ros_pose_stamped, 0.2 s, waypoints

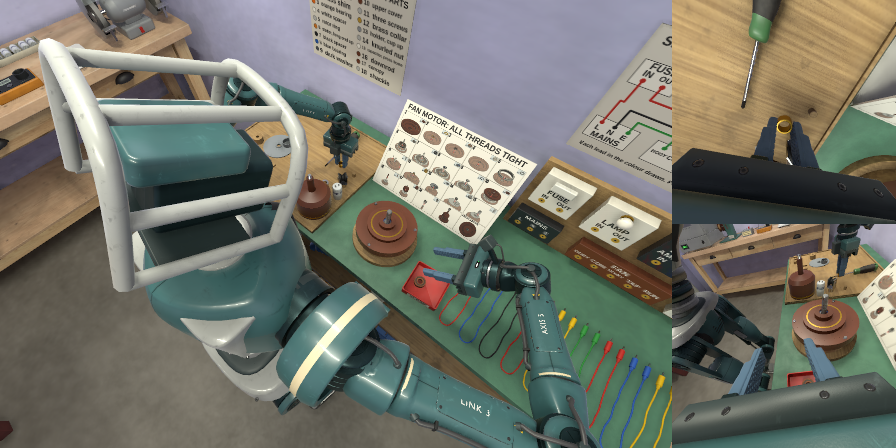R 374 -230 211, -17 85 -50, 98 20 -1, 55. L 558 242 69, 0 0 -100, 17 -98 0, 20. Base. Camera -10 -288 928, 36 37 -85, 67 -74 -3
right_pose: {position: {x: 0.3741, y: -0.2302, z: 0.2114}, orientation: {x: -0.549, y: -0.669, z: -0.316, w: 0.390}}
right_gripper: {position: 0.0548}
left_pose: {position: {x: 0.5584, y: 0.2417, z: 0.0695}, orientation: {x: 0.996, y: 0.087, z: 0.002, w: 0.001}}
left_gripper: {position: 0.0201}
base: {forward: 0.0000, left: 0.0000, turn_left: 0.000}

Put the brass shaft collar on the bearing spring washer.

right_pose: {position: {x: 0.3739, y: -0.2302, z: 0.2115}, orientation: {x: -0.549, y: -0.669, z: -0.316, w: 0.389}}
left_pose: {position: {x: 0.5585, y: 0.2417, z: 0.1135}, orientation: {x: 1.000, y: 0.021, z: 0.002, w: 0.001}}
left_gripper: {position: 0.0102}
